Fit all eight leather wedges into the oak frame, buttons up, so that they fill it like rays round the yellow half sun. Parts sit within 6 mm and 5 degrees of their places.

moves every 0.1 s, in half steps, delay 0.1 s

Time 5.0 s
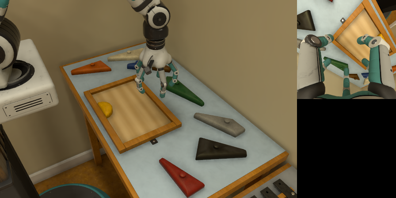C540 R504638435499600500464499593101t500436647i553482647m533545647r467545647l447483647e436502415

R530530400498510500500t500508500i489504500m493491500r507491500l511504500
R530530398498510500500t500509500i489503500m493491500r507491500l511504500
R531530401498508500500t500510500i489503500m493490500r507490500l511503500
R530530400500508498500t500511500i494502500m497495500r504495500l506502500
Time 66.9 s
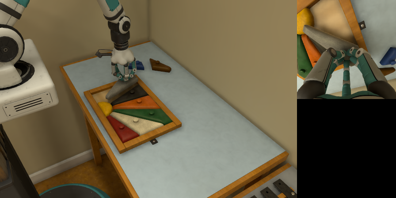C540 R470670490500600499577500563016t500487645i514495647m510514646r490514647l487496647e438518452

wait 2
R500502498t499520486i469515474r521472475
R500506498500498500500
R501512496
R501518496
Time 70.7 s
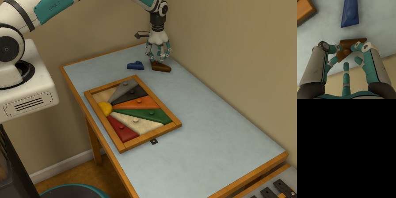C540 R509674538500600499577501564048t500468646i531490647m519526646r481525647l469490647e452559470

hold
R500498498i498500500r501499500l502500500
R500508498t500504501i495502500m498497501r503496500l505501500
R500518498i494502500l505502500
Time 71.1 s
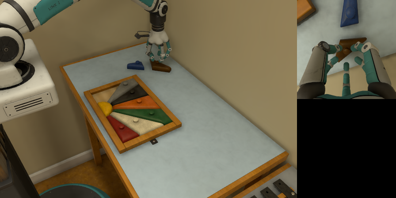C540 R509674538500600500577500564048t500468646i530490647m519526646r481525647l469490647e452559470

R501524496t500505500i494502500m497496500r504496500l505502500
R501524496t500506500i494502500m496495500r504496500l505502500
R499520498t500506500i494502500m496495500r503496500l505502500
R499512498t500506500i494502500m497495500r503495500l506502500
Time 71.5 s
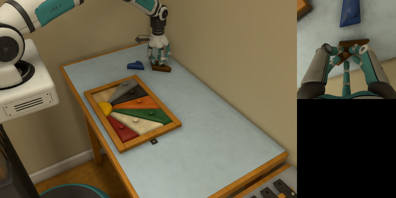C540 R509679538500600500577500564035t500475647i523493647m515521647r486520647l476492647e453563471

R499504498t500506499i494502499m496495499r503495499l506502499
Rt500506499i494502499m496495499r503495499l506502499
Rt500505500i494502500m497495500r503496500l505502500
Rt500504500i495501500m497496500r503496500l500499500
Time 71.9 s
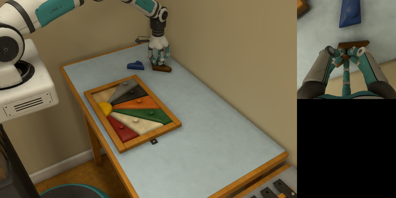C540 R509680538500600500577500564022t500482646i516495647m511516647r489515646l482494647e453564471

Rt500499500i500499500m497496500r500501500l499500500
Rt500503499i495501498m498497498r503496498l505501498
Rt500513493i483506490m491487490r511486490l518506490
Rt500521487i472509480m484478481r517476481l529509481
Rt500525483i468511474m481474476r520472475l533511475
Rt500524484
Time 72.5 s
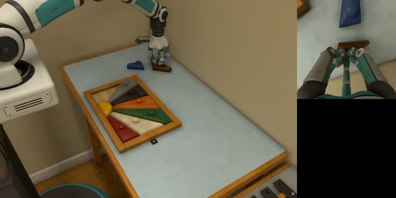C540 R509680538500600500577500564015t500485646i513496646m509512646r490513646l484495646e453564471

Ri468510475
Rt500523485l531510476
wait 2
R499478498
R499456496
R494436492500504500500
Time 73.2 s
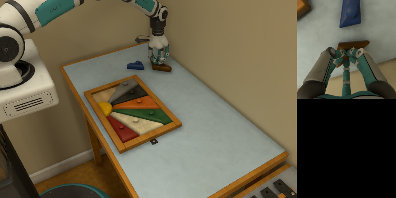C540 R509678538500600500577500564015t500485646i513496646m509512646r490513646l484495646e453563471

R482434479500510500500
R460448460500522500500
R440466439500536502500
R423482425500546502500
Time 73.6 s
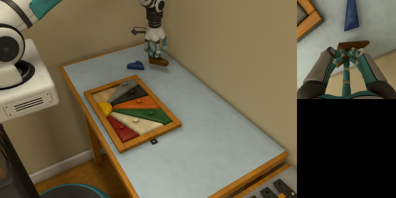C540 R503667532500600500584499554015t500485646i513496646m509512646r490513646l484495646e450549468

R417492417500550500500
R413498414500552500500
R411498414500552502500
R411498414500552502500
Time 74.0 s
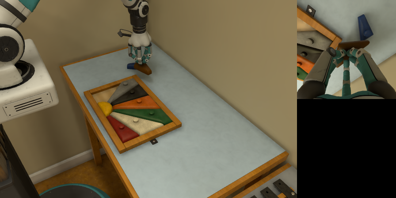C540 R488666517501600501597499525015t500485646i513496646m509512646r490513646l484495646e443530461

R413498414498552501500
R413498414498552501500
R413498414500552502500
R417502417500550500500
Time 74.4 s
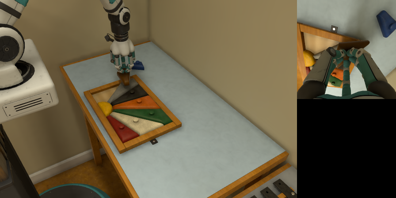C540 R468666497500600500598500481015t500485646i513496646m509512646r490513646l484495646e435518454

R425508425500546500500
R445518444500534502500
R467526464500522502500
R484518482i469509476m481476477
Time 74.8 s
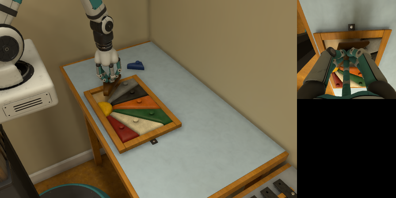C540 R454668483500600500589500454015t500485646i513496646m509512646r490513646l484495646e430512449

hold
R499498498
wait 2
R500502498
R502506499500502500500
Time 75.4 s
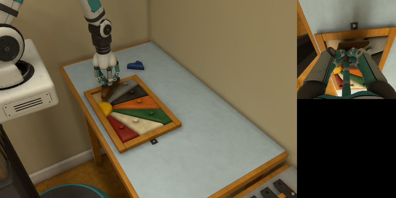C540 R453670482500600500587500452015t500485646i513496646m509512646r490513646l484495646e430513450

R502514499
R500520498
R499520498
R499518498
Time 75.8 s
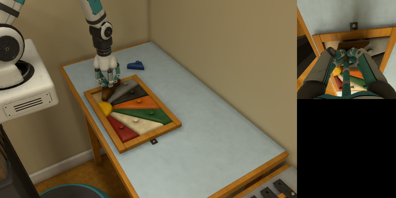C540 R453673482500600500587500451015t500485646i513496646m509512646r490513646l484495646e432515453

R499516498
R499514498
R498510500
R499508498
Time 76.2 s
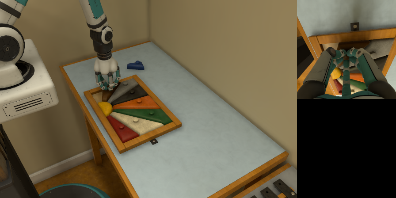C540 R453677482500600500587500451015t500485646i513496646m509512646r490513646l484495646e434518455

R500504498
Ri469508476m480477477r519472475l531511476
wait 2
Rt500513492i481505488m488486489r512483488l519507488
Rt500501499i498501499m499498499r501498499l502501499
Rt500499500i501500500m501500500r500501500l499500500
R499500498
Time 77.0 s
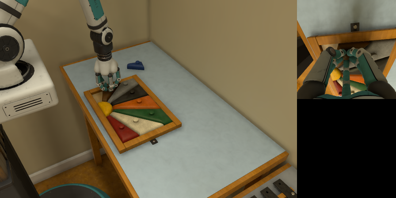C540 R453678483500600500587500451016t500484646i514496646m509512646r490513647l483495647e434519456

Rt500500499m500500499r500500499
R499496498i501500500m500501500r500501500l500500499
R499478498t500496500i504499500m502503500r498503500l496499500
R502458500t500491500i510496500m505508500r495507500l492497500
R512448519500496500500t500488501i512495500m507510500r494509500l489496500
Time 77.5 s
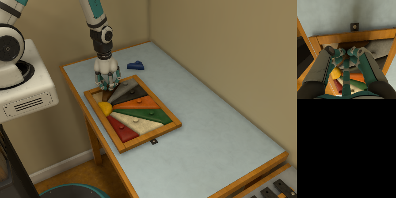C540 R453676483500600500587500451023t500481646i517495647m511515646r488517647l480494646e433518455

R526452545500490500500t500489500i512496500m507510500r494509500l490497500
R543466578500484500500r496505500l494498500
R554482601500482500500
R560494613500480500500
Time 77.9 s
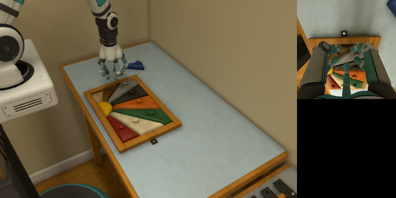C540 R460667495500600500591500458047t500468646i529491646m518525646r481525647l470490646e431515453

R562498613500480500500
R562498611500480500500
R562498611502480499500
R557506606502480499500
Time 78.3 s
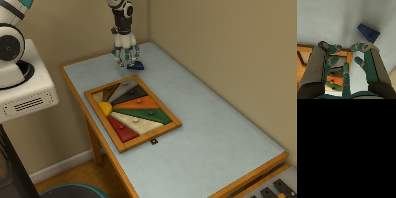C540 R473667520500600499596500472048t500468646i530490646m519526646r481526647l469490646e435526462

R552516594502482500500
R536528564502488500500
R519534531502494499500
R506522510
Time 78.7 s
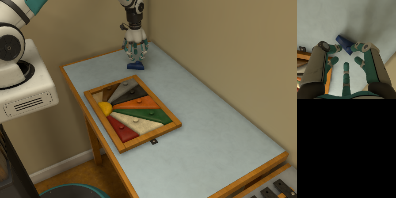C540 R482672538499600499599501483048t500468646i531490647m519526646r481526647l469490646e440542471

hold
hold
hold
R500508498t500501500i498500500m500499500r501499500l501500500
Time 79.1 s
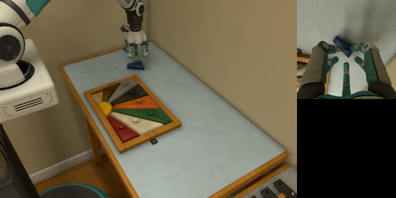C540 R483674539500600500599500483048t500468646i531490647m519526646r481526647l469490646e441545472

R500520498t500504500i495501500m498497500r503496500l504501500
R499526496
R499524496t500504500i495502500m498497500r503496500l504502500
R500516498t500504500i495502500m497497500r503496500l504502500
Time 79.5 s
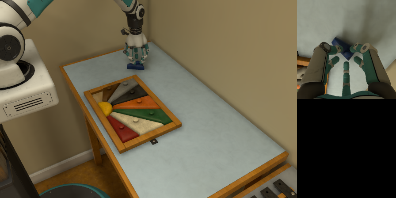C540 R483678539500600500599500483042t500471646i526491647m517524646r483522647l473491646e441547473

R500510498t500504500i495502500m497497500r503496500l504502500
R499504498t500504500i495502500m498497500r503496500l505501500
Rt500504500i495502500m498497500r503496500l505501500
Rt500504500i495502500m498497500r503496500l505501500
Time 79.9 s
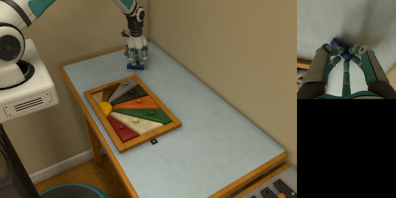C540 R483680539500600500599500483031t500476646i521493647m515520646r487518647l477493647e442549474

Rt500504500i495502500m498497500r503496500l505502500
Rt500504500i494502500m498496500r503496500l505502500
Rt500504500i499500499m497496500r503496500l505502500
Rt500504500r503496500l505502500
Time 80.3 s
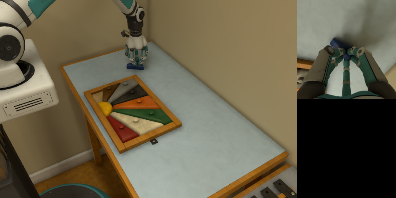C540 R483680539500600500599500483022t500481646i517495648m512517646r490513647l483495647e442549474

Rt500499500m497496500r500500499l501500499
Rm497496500r499500499l500500499
Rm497496500
Rt500506497i493502496m496495496r505493496l509503495
Rt500516492i481506489m490485488r513482488l522507487
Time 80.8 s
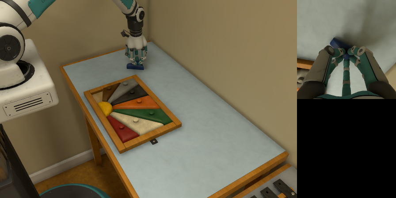C540 R483680539500600500599500483019t500481647i518494647m510513647r490513647l483495647e442549474

Rt500523486i471509479m483477478r518475478l532510477
Rt500523485i470510477m482475476r519474476l532510475
R501494496i470509478m482476477r518474476
R501478496t500522486l531510476
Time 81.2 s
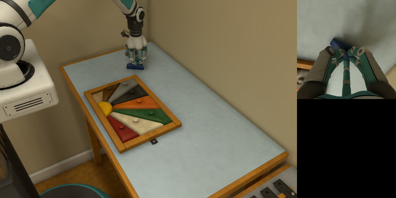C540 R483681539500600500599500483014t500483646i516495645m509512646r492511646l486496646e442549474

R499460498500498500500
R496444493500496500500
R489438485500490500500
R476448464500472500500
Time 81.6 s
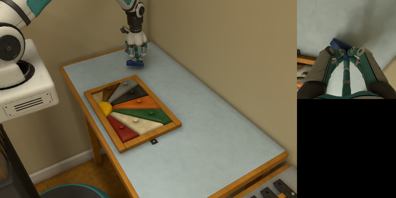C540 R483675539500600500599500484014t500483645i516495645m509512645r492511645l486496646e441544472

R462464442500452500500
R449480427500440500500
R445490419500434500500
R442496415498430500500r517473476l532509476
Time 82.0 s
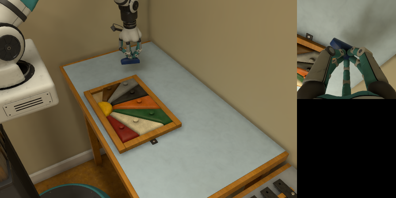C540 R475666528500600501599500516014t500483645i516495645m509512645r492511645l486496646e436531466

R442498415498430500500
R441498416500430502500
R443498417500430502500
R444498415498430500500
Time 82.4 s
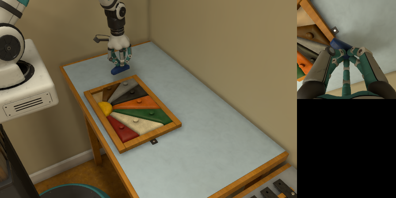C540 R465666512501600500582499557014t500483646i516495645m509512645r492511645l486495646e431520459

R442498415498430500500
R441498416500430500500
R443500417500430500500
R446504422498434501500
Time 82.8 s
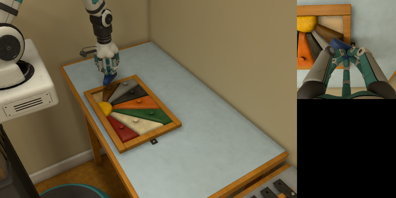C540 R451665492501600501537499593014t500483646i516495645m509512645r492511645l486495646e427512452

R451510429498442501500
R465520449500458500500
R479524466500474500500
R492516484
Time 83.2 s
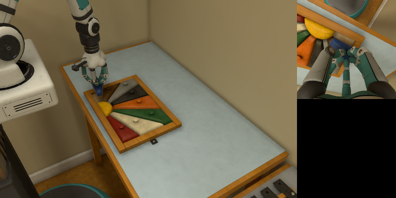C540 R442668478500600500496500600014t500483646i516495645m509512645r492511645l486495646e424509449

hold
hold
R499498498500500500500
hold
R500502500i471509479r517472475l532509476
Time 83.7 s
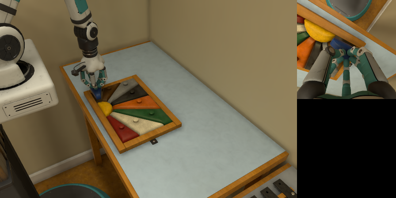C540 R440670476500600500491500600014t500483646i516495645m509512645r492511645l486495646e425510450

R502506500500502500500
R500514500
R499520498
R499520498
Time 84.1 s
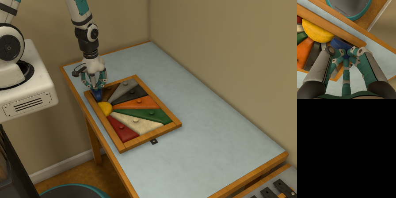C540 R441673477500600500492500600014t500483646i516495645m508512645r492511645l486495646e426512452

R499518498
R499516498
R499514498
R499510498
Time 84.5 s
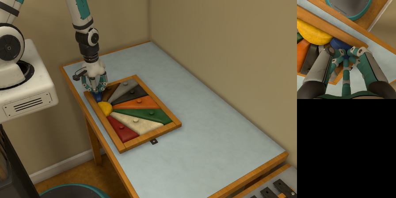C540 R440677477500600500492500600014t500483646i516495645m508512645r492511645l486495646e428515455

R499508498
hold
hold
hold
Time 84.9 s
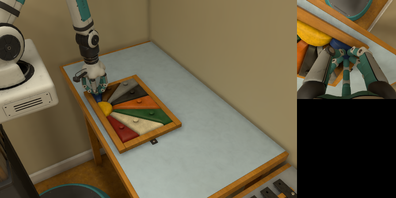C540 R440678477500600500492500600014t500483646i516495645m508512645r492511645l486495646e428517457

Rt500517490i477506485m487481484r513478482l525507483
R500498498t500506497i492502496m495493496r505492495l509503495
Rt500499500i500501500m500501500r500500501l500500501
Ri501500500r500501500l499500500
Rt500500499m500500499r500500499
R499496498t500500499i500500499m500500499r499500499l500500499
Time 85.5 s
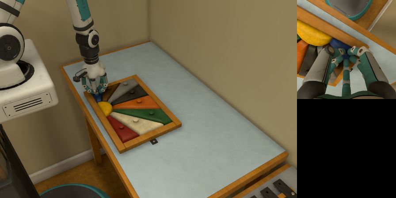C540 R440678477500600500492500600018t500481646i518495646m510513646r491512647l484495647e428516456

R499478498t500498499i502499499m501502499r498502499l498499499
R500454498t500493500i507498500m505507500r494507500l492497499
R503422503t500489500i511496500m507510500r492511500l487496499
R507400512t500488501i512496501m508511501r492512501l487496500
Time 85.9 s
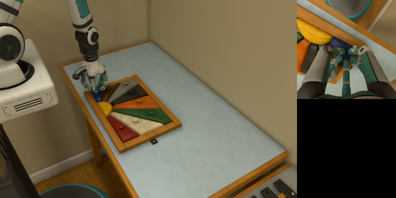C540 R440674477500600500492500600024t500478645i520494645m511516645r489515645l481494646e426513453

R512390519t500489501i511496501m507510501r493511501l488497501
R515394524t500494501l493498501
R514416520
R509442514i501500500
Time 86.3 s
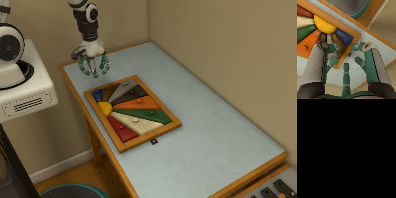C540 R443652481500600500492500600053t500464647i533489647m520528646r480528646l467490646e417501437

R506470508
hold
hold
hold
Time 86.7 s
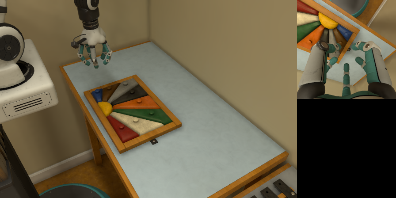C540 R444644483500600500492500600056t500464647i534489647m521529646r479529647l466489646e414499432

hold
hold
hold
hold
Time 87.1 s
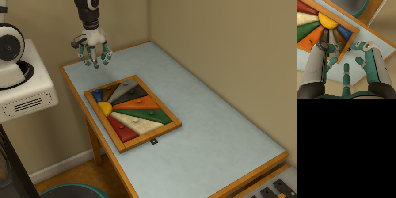C540 R444645483500600500492500600056t500464647i534489647m521529646r479529647l466489646e414499432

hold
hold
hold
hold
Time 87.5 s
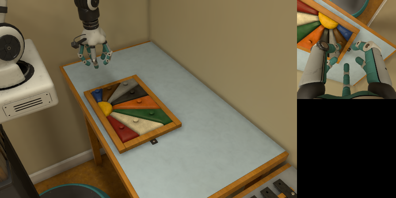C540 R444645483500600500492500600056t500464647i534489647m521529646r479529647l466489646e414499432

done
